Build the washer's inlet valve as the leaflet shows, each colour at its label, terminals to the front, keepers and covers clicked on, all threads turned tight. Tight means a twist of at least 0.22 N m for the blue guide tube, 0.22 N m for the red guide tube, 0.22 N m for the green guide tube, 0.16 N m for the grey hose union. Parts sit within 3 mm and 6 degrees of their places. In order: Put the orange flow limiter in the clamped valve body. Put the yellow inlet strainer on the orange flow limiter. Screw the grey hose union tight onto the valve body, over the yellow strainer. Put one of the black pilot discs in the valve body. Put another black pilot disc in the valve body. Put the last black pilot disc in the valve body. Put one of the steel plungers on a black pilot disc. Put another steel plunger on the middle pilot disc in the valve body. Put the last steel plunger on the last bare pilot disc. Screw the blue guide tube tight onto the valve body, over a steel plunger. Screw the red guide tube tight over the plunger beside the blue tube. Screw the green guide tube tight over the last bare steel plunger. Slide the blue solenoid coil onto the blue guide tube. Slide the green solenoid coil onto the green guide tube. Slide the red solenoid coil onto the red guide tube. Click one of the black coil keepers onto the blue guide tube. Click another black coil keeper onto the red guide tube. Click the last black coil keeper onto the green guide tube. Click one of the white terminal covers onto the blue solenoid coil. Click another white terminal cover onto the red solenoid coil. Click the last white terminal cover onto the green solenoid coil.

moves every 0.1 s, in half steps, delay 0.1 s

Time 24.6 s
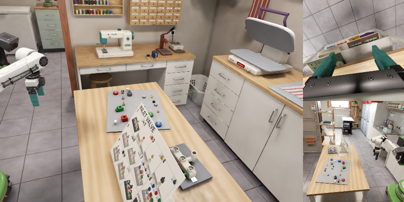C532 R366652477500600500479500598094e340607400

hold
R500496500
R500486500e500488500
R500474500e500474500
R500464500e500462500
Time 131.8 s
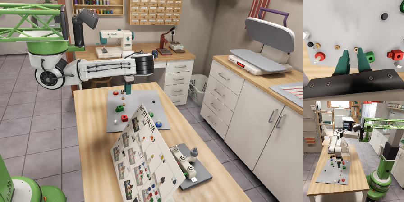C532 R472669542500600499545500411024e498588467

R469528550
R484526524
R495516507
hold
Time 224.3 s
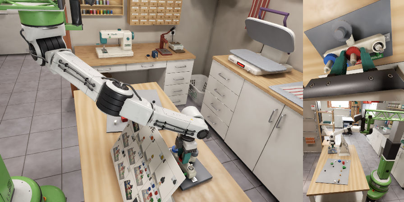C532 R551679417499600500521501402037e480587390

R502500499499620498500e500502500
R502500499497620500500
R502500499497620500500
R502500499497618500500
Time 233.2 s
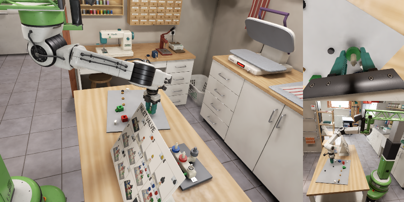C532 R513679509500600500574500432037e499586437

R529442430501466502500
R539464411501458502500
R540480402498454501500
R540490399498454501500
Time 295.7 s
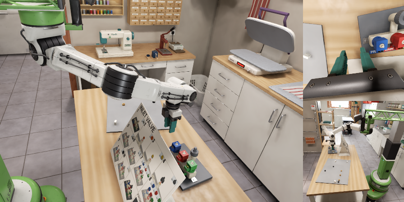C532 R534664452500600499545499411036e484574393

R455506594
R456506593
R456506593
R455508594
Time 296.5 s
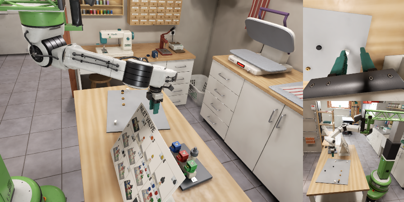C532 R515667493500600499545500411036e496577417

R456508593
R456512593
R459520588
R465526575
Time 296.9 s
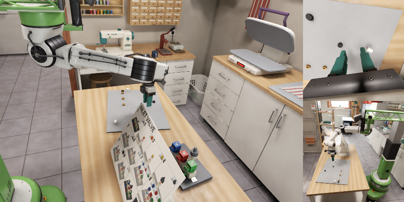C532 R505670514500600499545499411036e499580435

R478528548
R490526522
R495516507
R498504501
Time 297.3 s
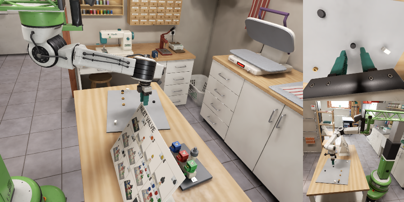C532 R501676522500600499545500411036e499585446

hold
hold
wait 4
R499512498
R499528498
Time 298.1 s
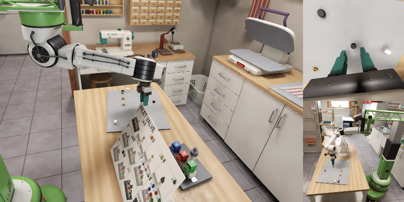C532 R501676523500600500545500411036e499585447

R500544500
R500550500
R500544500
R497530500
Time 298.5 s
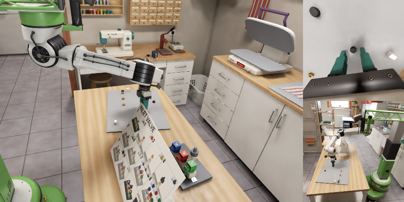C532 R501684522500600500545500411036e498590448

R498514501
R500504500
hold
R500500500500500500464
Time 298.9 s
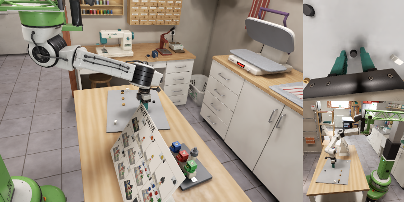C532 R501689522500600500545500411036e498593449

hold
hold
R499498498
hold
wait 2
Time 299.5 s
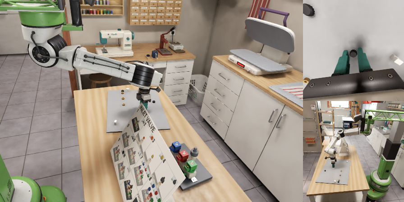C532 R501689522500600500545500411020e498593449

hold
hold
hold
R500486500
R500468500
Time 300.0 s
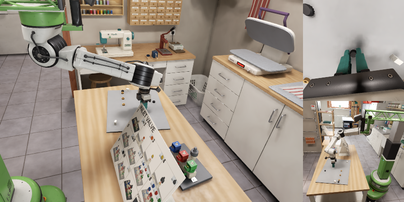C532 R501688522500600500545500411017e498593449

R502440499
R505420493
R514420467
R526434441
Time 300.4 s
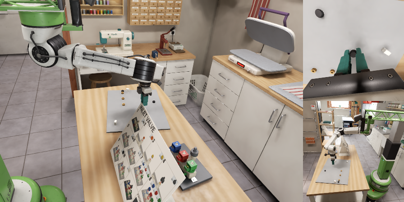C532 R502675521500600500545500411017e499585446

R536458419
R541476409e488486410
R542488405e484494414
R542492405e480492419
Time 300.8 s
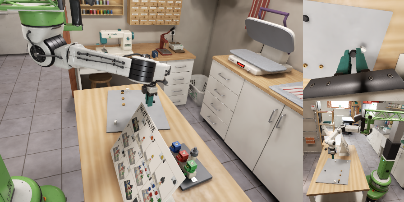C532 R510666503500600500545500411017e499578429

R544492404e477488422
R544492404e474488424
R544492404e474490433
R545492406e473488438
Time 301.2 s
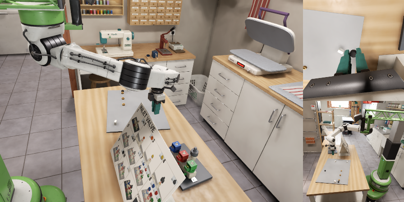C532 R519665482500600500545500411017e494576412

R545492406e472494443
R544492404e469494442
R542492405
R542492405
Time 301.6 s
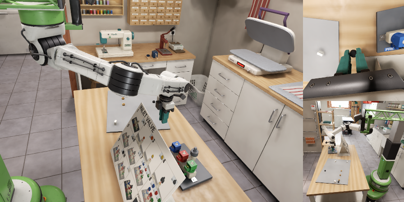C532 R529663461500600500545500411017e487575399

R544492404
R542494405
R541498412
R537504421
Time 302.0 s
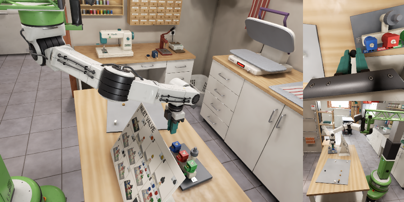C532 R539662441500600500545500411017e482574390

R525512444
R514518470
R505512488
hold
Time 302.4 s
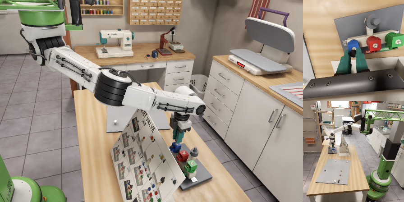C532 R544665431500600500545500411017e479577388

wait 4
R498500501
hold
hold
hold
R500508500
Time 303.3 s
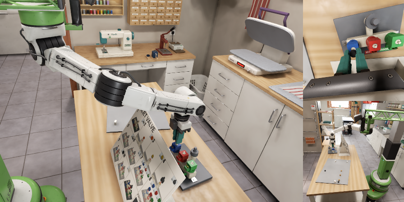C532 R543665430500600500545500411017e479577388

R500516500
R498518501
R500514500
R500508500
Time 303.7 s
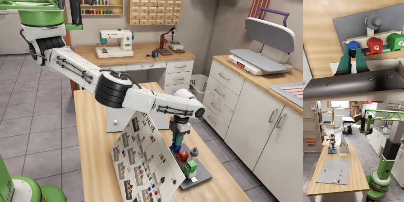C532 R543668431500600500545500411017e480579388

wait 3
R500504500
R500510500
R500514500
R500518500
hold
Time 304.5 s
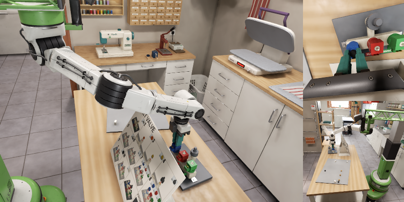C532 R544669431500600500545500411017e480580388

hold
R500506500
R498496501
R498494501
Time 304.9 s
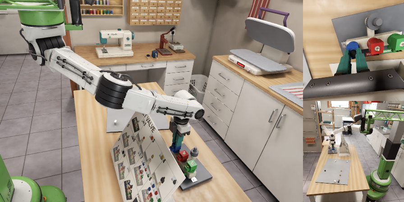C532 R544669430500600500545500411017e480580388

hold
hold
R500496500
R500498500500500500513
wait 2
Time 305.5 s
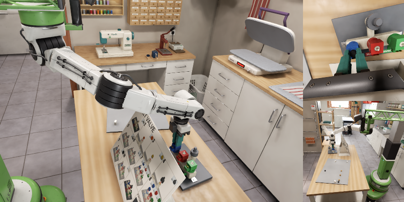C532 R544669430500600499545499411017e480579388

hold
hold
hold
hold
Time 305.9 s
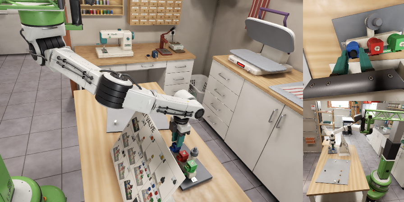C532 R544669431500600499545499411030e480579388

hold
R498486504
R496472514500500500506
R490466543
R483472578
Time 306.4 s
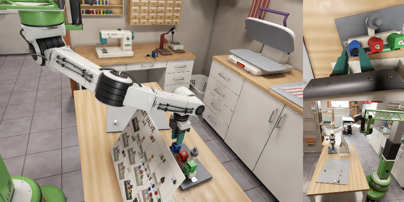C532 R543665433500600499545499411030e480577388

R480486599
R478498606
R475506609
R475508609
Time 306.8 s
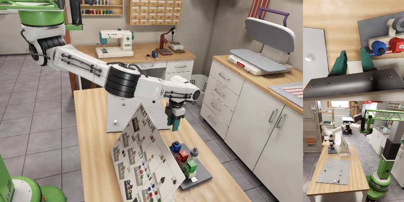C532 R538663454500600499545499411036e486575396

R478508609
R476506610
R476506610
R475506609
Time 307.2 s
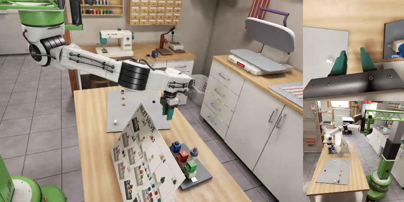C532 R533665478500600499545499411036e493576410

R475506609
R476506610
R476508610
R476508607
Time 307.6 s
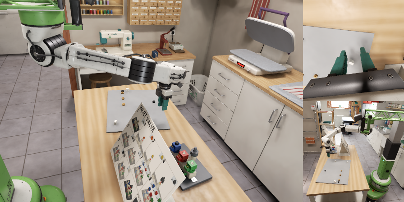C532 R529666499500600499545499411036e498578429

R476506607
R475506609
R475508609
R476510607
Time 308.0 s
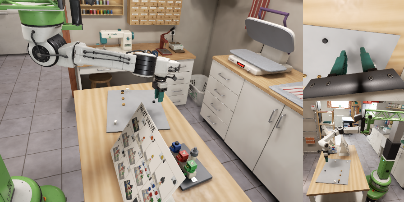C532 R523668526500600499545499411036e500581449

R478518603
R480528591
R486530560
R494528529
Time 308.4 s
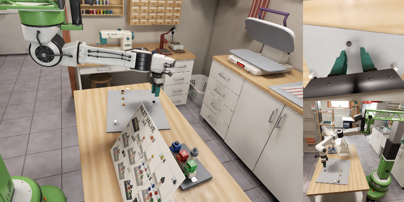C532 R518673547499600499545499411036e496586471

R501516510
hold
hold
hold
hold
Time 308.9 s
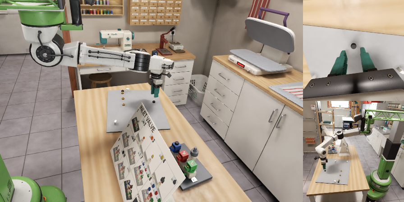C532 R518676549500600499545499411036e494589476

hold
R500500497
hold
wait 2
R500512500
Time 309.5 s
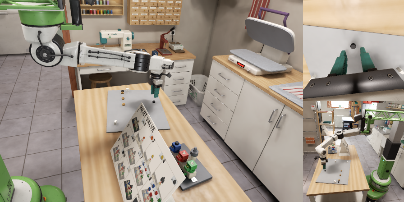C532 R518676549500600499545499411036e494589475

R500528500
R499544498
R497550500
R497544500
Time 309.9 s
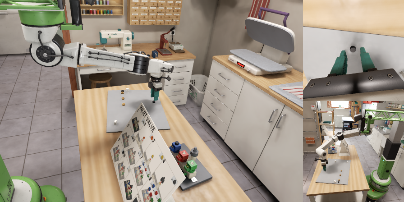C532 R518683549500600499545499411036e493592477

R500530500
R502514499502500499500
R498504501
hold
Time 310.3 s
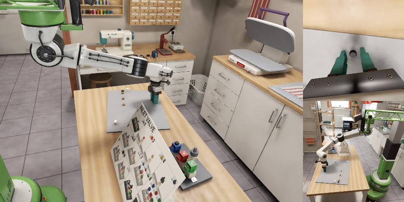C532 R518689549500600500545500411036e491597478

R500500500500500500464
hold
hold
hold
hold
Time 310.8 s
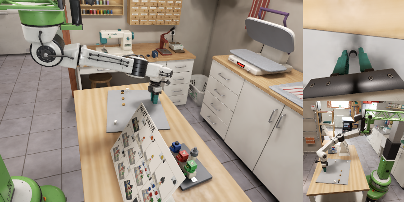C532 R518689549500600500545500411024e491597478

hold
hold
hold
R498482501
R499464498
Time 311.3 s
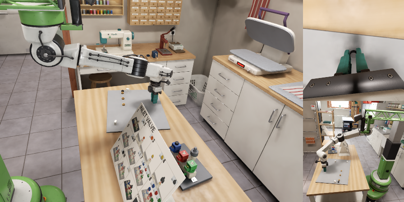C532 R518689549500600500545500411017e491597478

R502436490
R506418479
R512424450
R520448416
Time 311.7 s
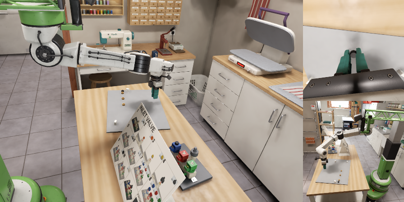C532 R518676547501600500545500411017e495589473

R526470396
R526484393
R526492393
R527492390
